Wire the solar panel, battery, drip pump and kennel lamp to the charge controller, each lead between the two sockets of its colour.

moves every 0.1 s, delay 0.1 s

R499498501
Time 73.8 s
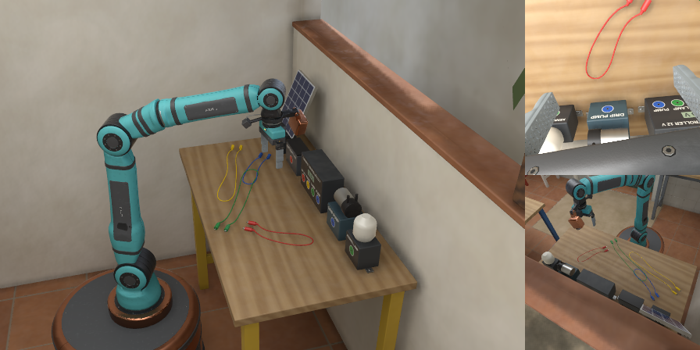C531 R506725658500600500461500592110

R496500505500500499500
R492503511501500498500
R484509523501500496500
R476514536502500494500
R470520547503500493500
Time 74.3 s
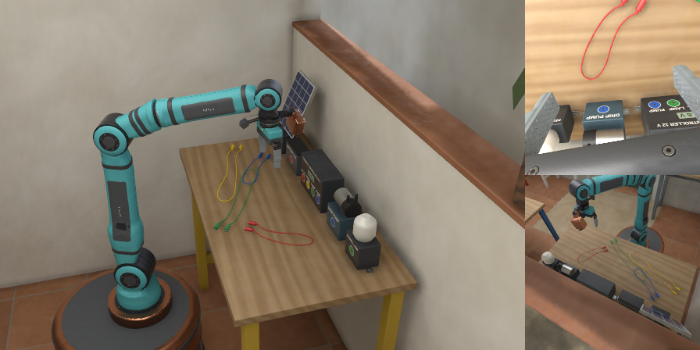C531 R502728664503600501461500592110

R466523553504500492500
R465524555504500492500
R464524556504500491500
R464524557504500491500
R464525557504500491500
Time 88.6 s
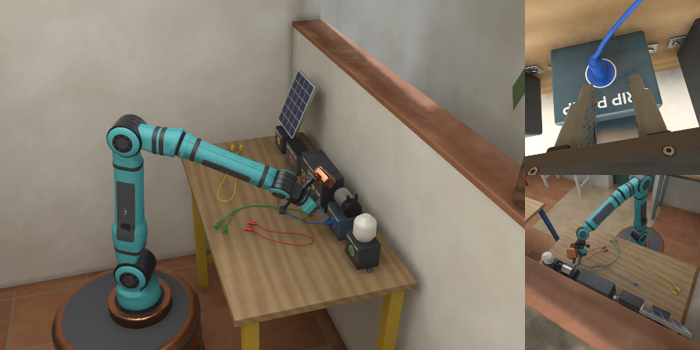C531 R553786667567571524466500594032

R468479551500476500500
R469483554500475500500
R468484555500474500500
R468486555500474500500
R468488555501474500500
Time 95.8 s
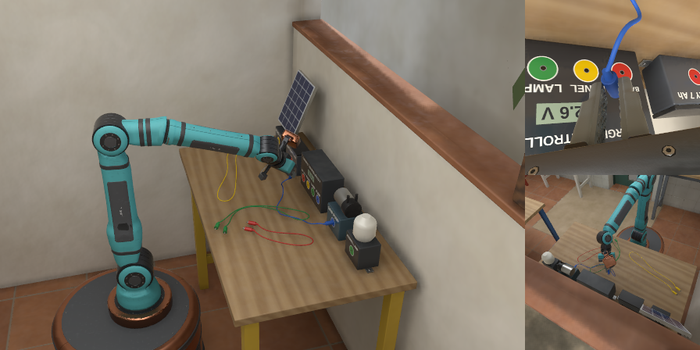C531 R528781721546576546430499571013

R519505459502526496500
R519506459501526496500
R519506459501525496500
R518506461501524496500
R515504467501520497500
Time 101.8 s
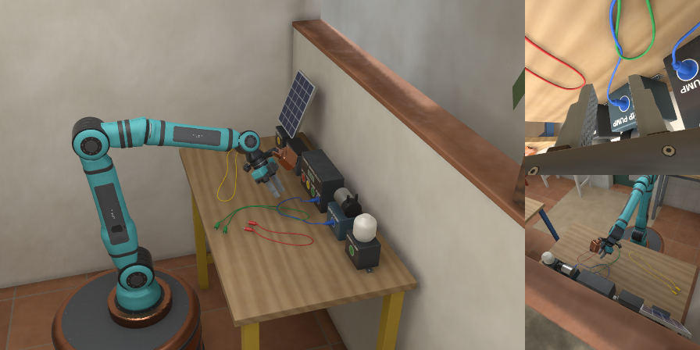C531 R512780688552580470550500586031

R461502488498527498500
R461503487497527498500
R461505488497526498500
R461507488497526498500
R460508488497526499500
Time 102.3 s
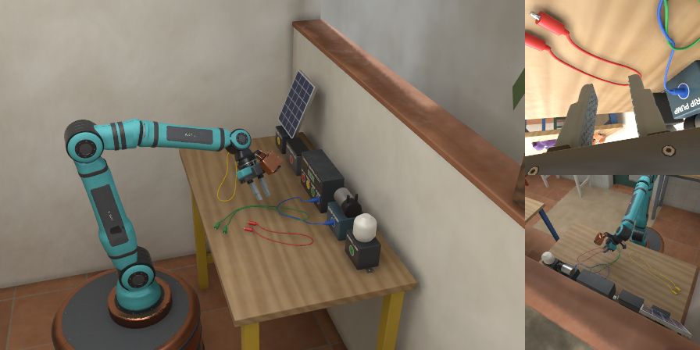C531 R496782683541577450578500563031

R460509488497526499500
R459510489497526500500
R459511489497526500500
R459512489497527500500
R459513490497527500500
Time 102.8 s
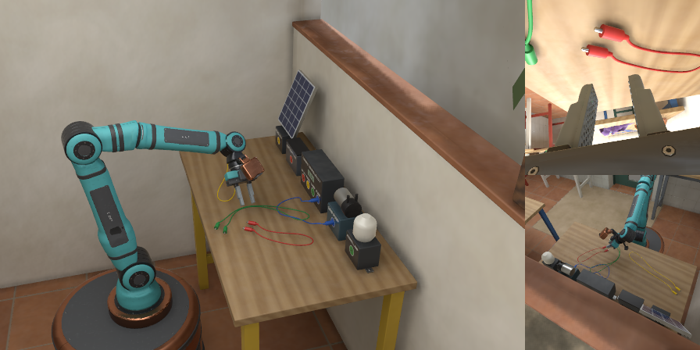C531 R481786679522574436595500531031

R460512491497526500500
R461512491497525500500
R467509493498521501500
R475507495498516501500
R484504497499510501500
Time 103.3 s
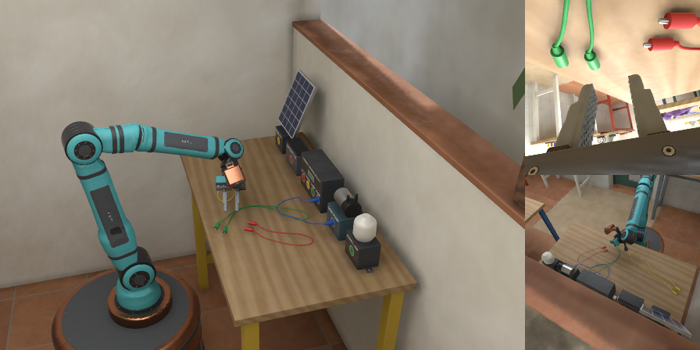C531 R467791675501571430600499501031

hold
hold
hold
hold
R499503494501499501500
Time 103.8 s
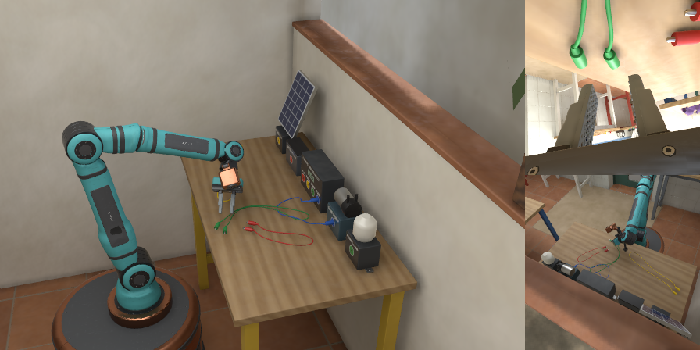C531 R463792675495570429600500492031

R498509487501498501500
R498518478501497501500
R498525473500496500500
R498527476
R498524484500497499500
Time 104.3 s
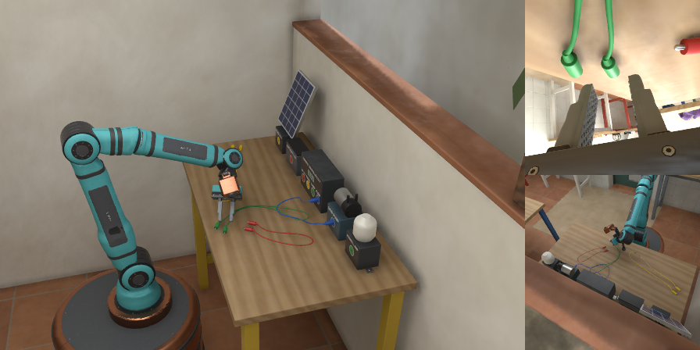C531 R463800667496571429600501496031

R498515492
R499507497
R499502499500500500500
R499500500500500500469
hold
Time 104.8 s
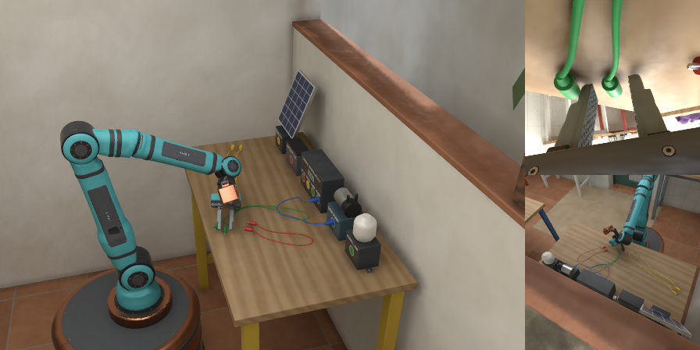C531 R463804665498571429600500497031

hold
hold
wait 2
R500489499
R502478498500499500500
R510462495500495500500
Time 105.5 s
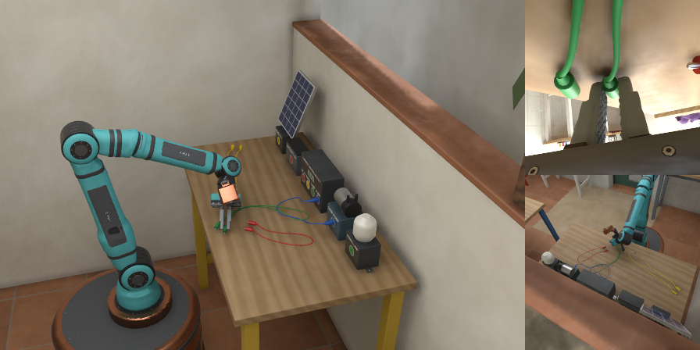C531 R463803665498571429600500497013

R519453490500490500500
R531456484500483500500
R540466479500478500500
R546476476500475499500
R549482476500474499500
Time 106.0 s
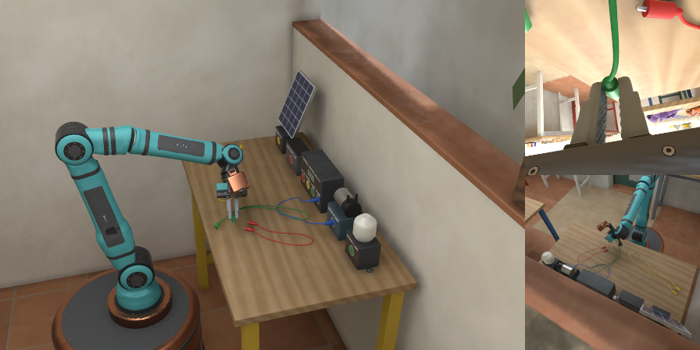C531 R475787659512572431598501519013

R549485476500474499500
R549486476499473499500
R549486477499473498500
R549487477500473498500
R549489477500473499500
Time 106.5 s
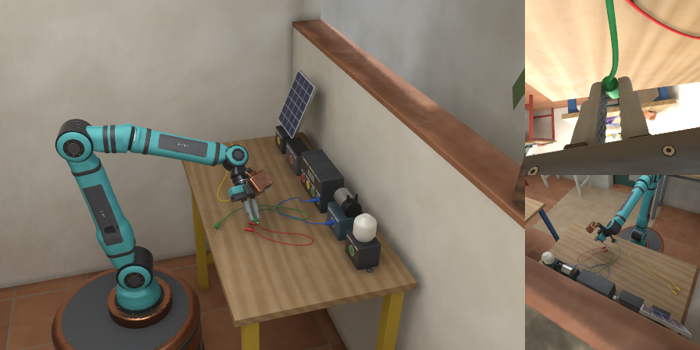C531 R495782650536571440585501552013

R549490477500474499500
R548492478500474499500
R548494479500474499500
R547496479500473499500
R547498479500473499500
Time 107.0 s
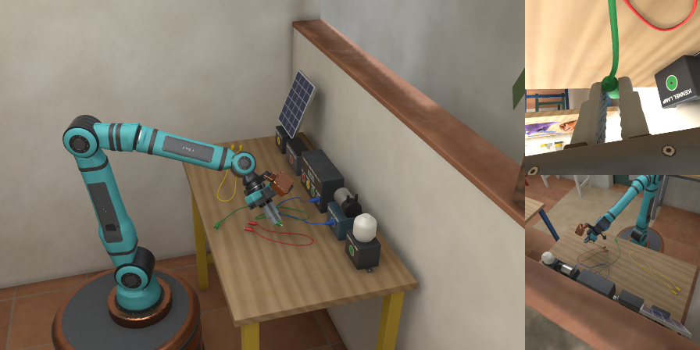C531 R515779641555572457561501579013

R547499478501473499500
R547501478501474499500
R547502478500474498500
R546503478500474498500
R546504479500474498500
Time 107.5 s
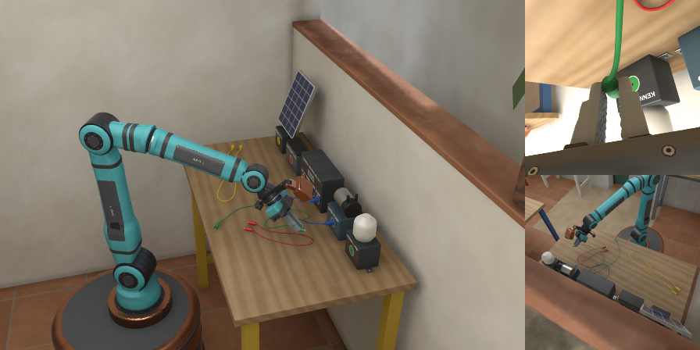C531 R534780633567572480529500596013

R545505479500474499500
R545505479500474499500
R544505480500473499500
R543505481500474498500
R541505482500475498500
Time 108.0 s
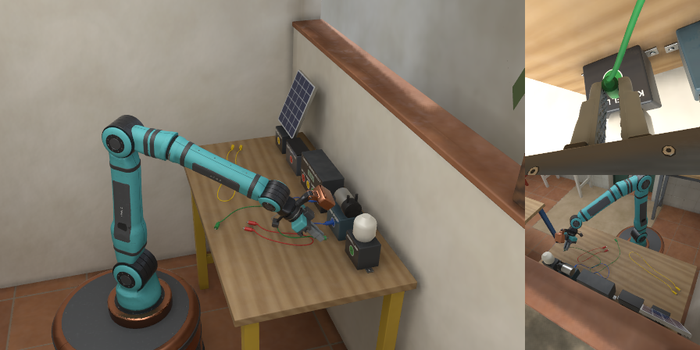C531 R552784625570572505493500600013

R534504485500479499500
R525503489500484499500
R514501493500490499500
R506499497
hold
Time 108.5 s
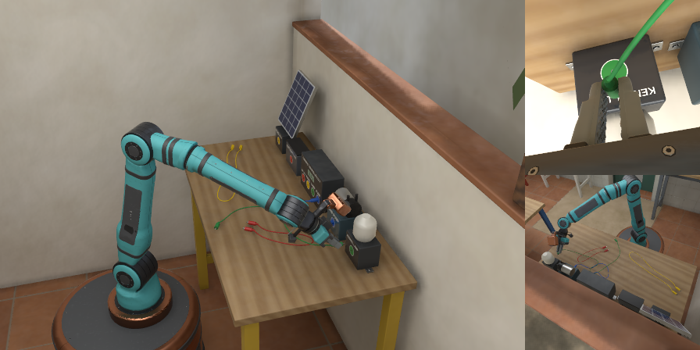C531 R562786620568571519473500596013

hold
hold
R502505502
R505512503
R511522505
R514525506
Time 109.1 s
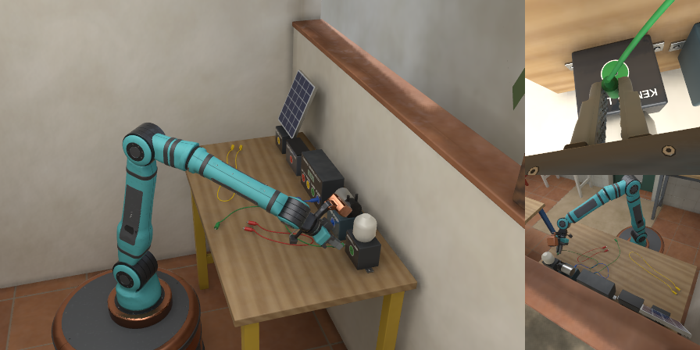C531 R563788620568571520472500596013

R516520506
R516511506
R515502505500500500500
R513499504
R513499504
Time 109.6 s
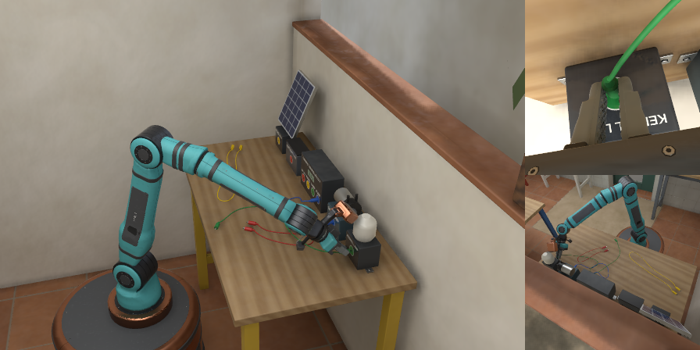C531 R569794622567571520472500596013

R514499504
R511499504
hold
hold
R511499503
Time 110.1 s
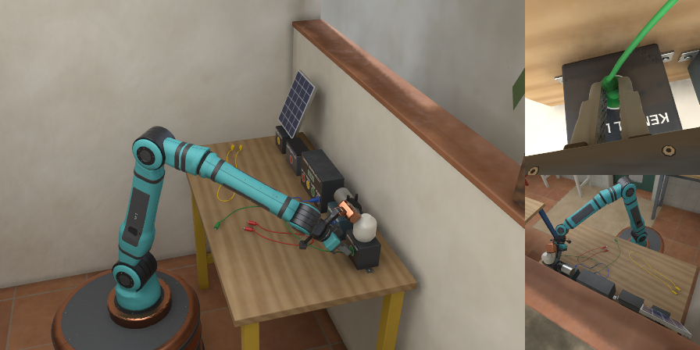C531 R571794623567572520472499596013

R512499503
hold
hold
hold
hold
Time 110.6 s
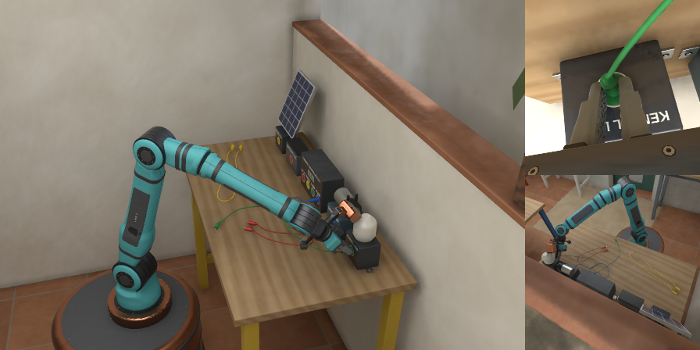C531 R572794623568570520472500596014

hold
hold
hold
hold
hold
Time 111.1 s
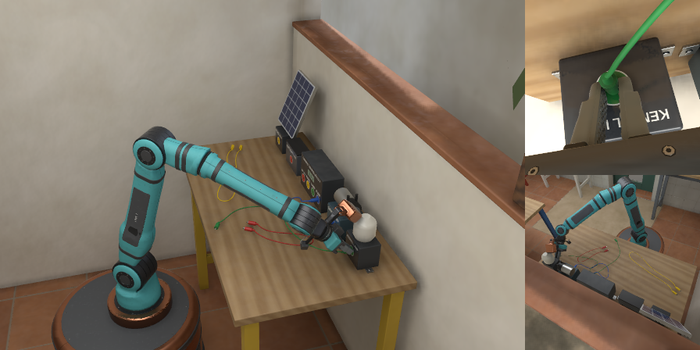C531 R572794623568570520472500596013

R504501502
R501501501
R499501501
R498501500
R497501500
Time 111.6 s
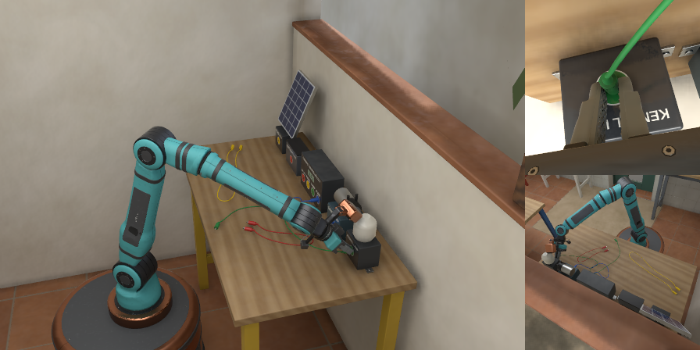C531 R572794623568571520472500596013

hold
hold
R498501501500500501518
hold
hold
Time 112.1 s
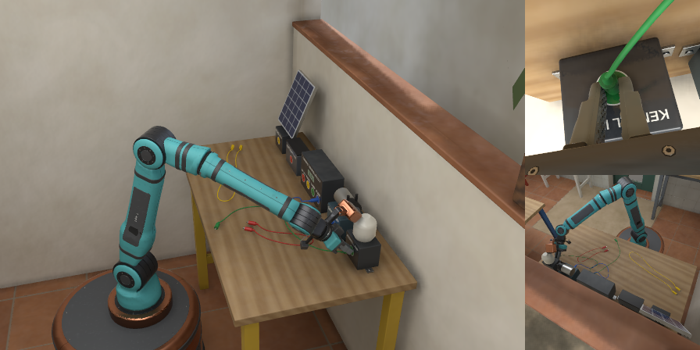C531 R572794623568570520472500596024

hold
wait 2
R494491499
R489483499500501501500
R477470501499505501500
R466463505499510500500
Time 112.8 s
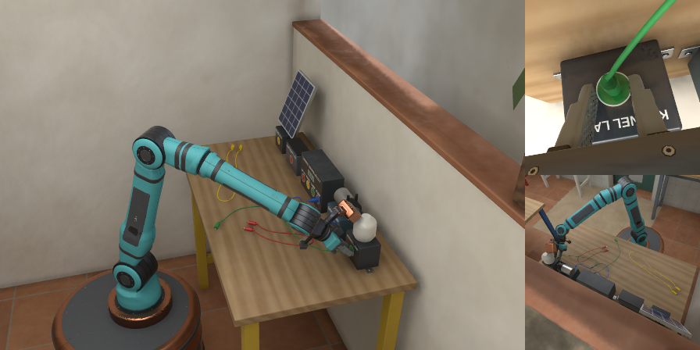C531 R570792623568571520473500596031

R458468512499516500500
R455477517500521500500
R456485522500524500500
R456490523500525500500
R456491523499525500500
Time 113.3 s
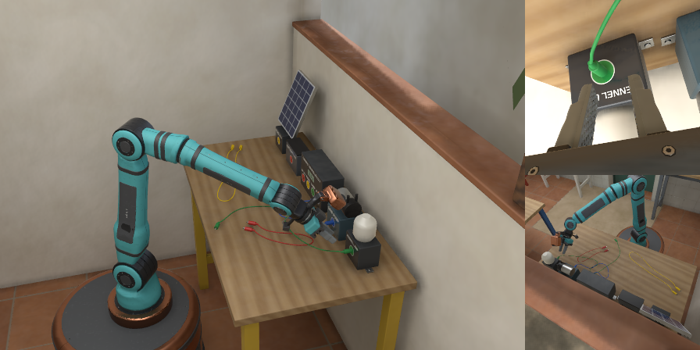C531 R554782628570571502497500600031

R455492523499525500500
R455492523500525500500
R455492524500525500500
R455493523500525500500
R454494523499525500500
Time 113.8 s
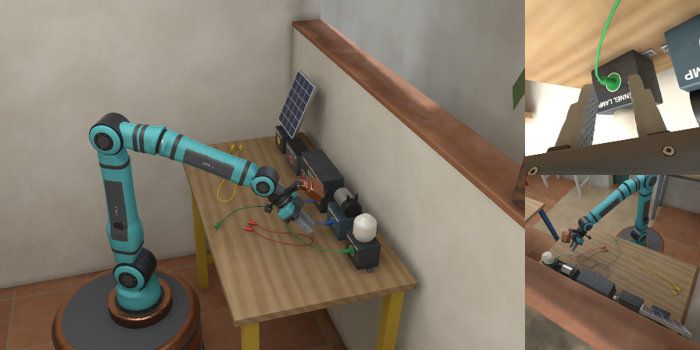C531 R537780638567571478531500595031

R454495523499525500500
R454496523499526500500
R454497523499526499500
R454499523499526499500
R453500523500525500500
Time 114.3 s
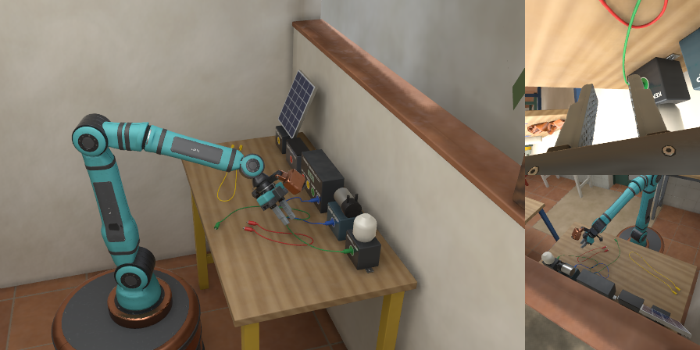C531 R518779647555571456561501579031

R453502524500525500500
R452503524500525500500
R452505525500526501500
R452507525500526501500
R452508525500526501500
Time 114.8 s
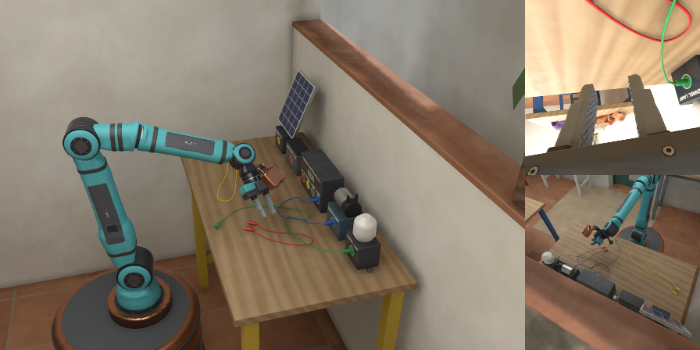C531 R500781656538570440584500553031

R451509526500525501500
R451511526500525501500
R451512527501525501500
R451512527501526501500
R451512527501526501500
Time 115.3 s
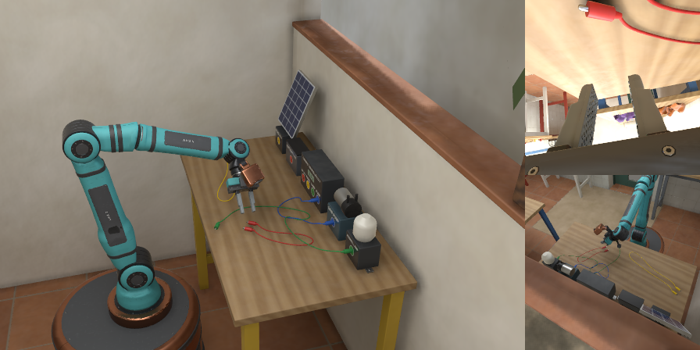C531 R483785666518570431597500525031

R451512527500526501500
R452512527500525502500
R454511526501524502500
R462509522501520502500
R471507517501515501500
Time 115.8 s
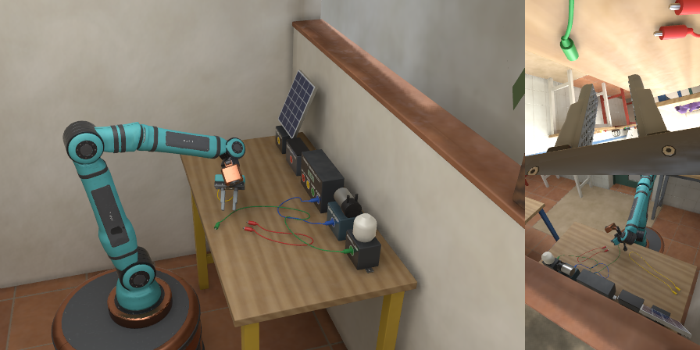C531 R464790676494570429600500491031

R482504511501510501500
hold
hold
hold
hold
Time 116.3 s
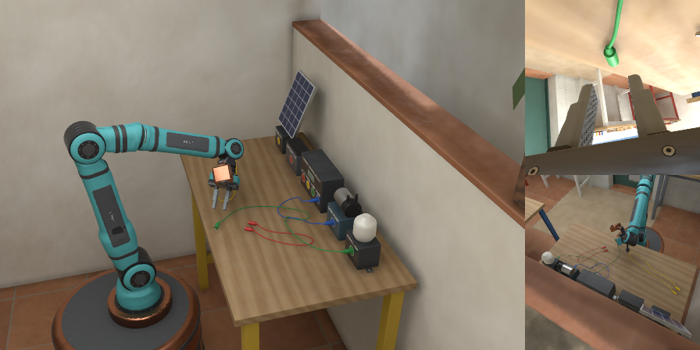C531 R457792681483570431597501477031

R498504494
R497510488
R494519479500500499500
R493526474
R494528477
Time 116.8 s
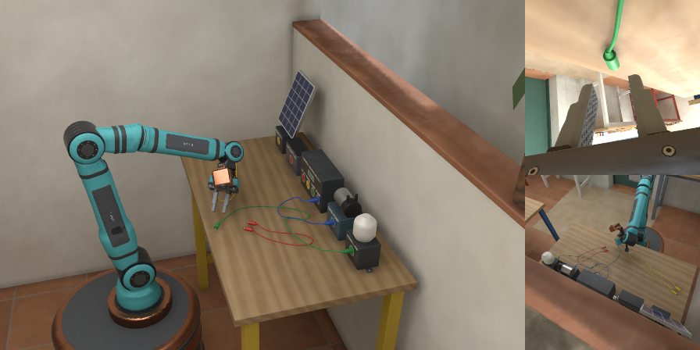C531 R456796677483570431597501477031

R496526484
R498517493
hold
hold
R499499499501500500469
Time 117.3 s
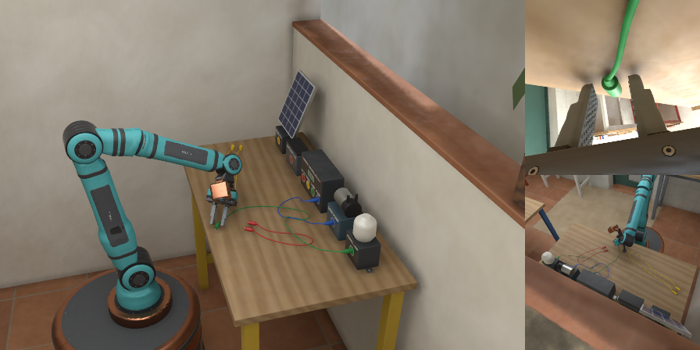C531 R455804672484570431597500477031

hold
hold
R499499500500500500500
hold
hold
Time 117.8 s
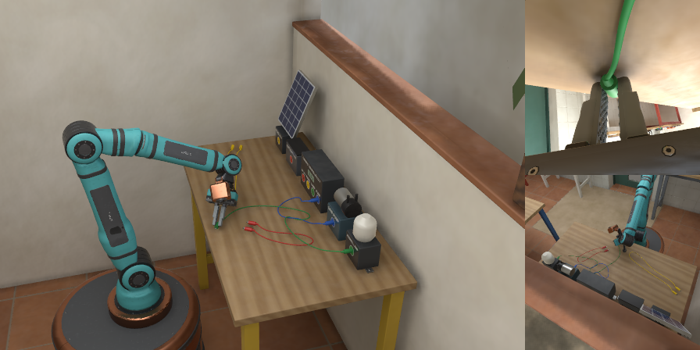C531 R455804671483571432597501477012

R499499500
hold
hold
hold
hold
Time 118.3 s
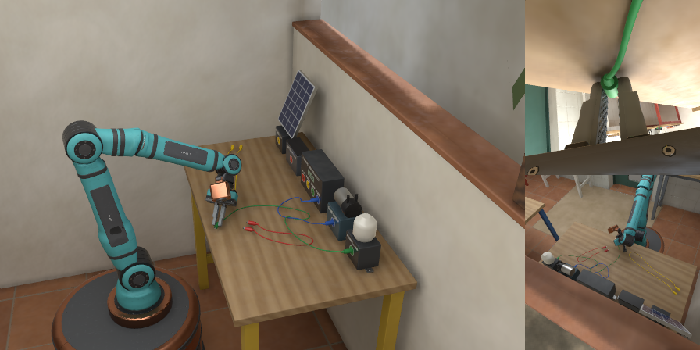C531 R455804671483571431597501477013

R499491500
R501480500500499500500
R506464502500495500500
R514454505500490500500
R522457508500484500500
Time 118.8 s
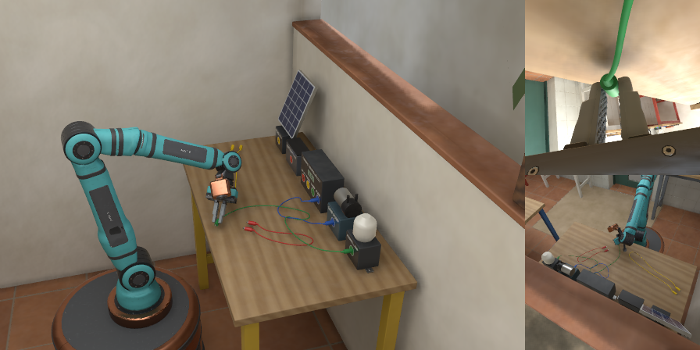C531 R456797672485571431598501480013

R529467511500480500500
R533478512500477499500
R534484514500475499500
R535487514500474499500
R535488515500474499500
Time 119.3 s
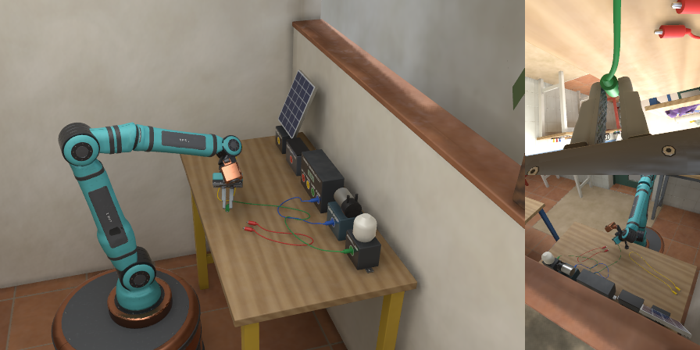C531 R468786677505571430600501508013

R535489515500475499500
R535489515500475499500
R535489515500475499500
R535490515500474499500
R534491516501474499500
